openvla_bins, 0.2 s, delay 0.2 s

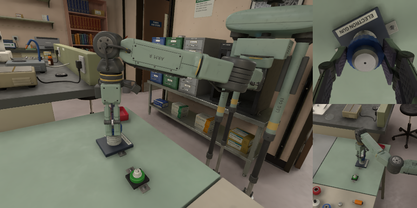R -140 70 504, -6 93 37, 18 37 -91, 52. Camera 333, 6 -93 -36

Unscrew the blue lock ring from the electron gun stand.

128 128 128 133 44 95 91
